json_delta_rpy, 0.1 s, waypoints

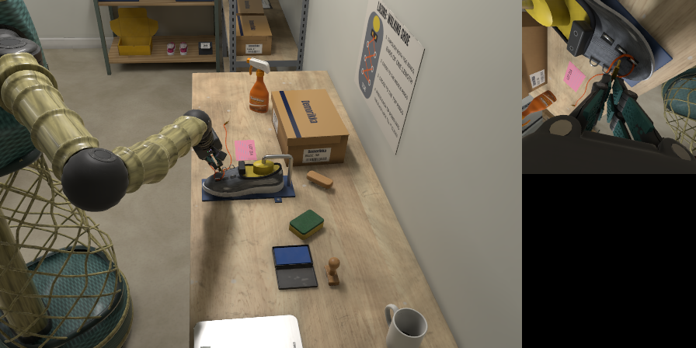R 513 -443 119, 43 24 -87, -89 26 -36, 6. Base. Camera -181 -1414 1032, 53 57 -63, 75 -66 4

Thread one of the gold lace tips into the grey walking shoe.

{"arm": {"position": {"x": 2.0, "y": -3.8, "z": -4.2}, "rotation": {"roll": -0.3, "pitch": 0.6, "yaw": -0.1}, "grip": 0.00}, "base": {"forward": -0.5, "left": -0.1, "turn_left": 0.0}}
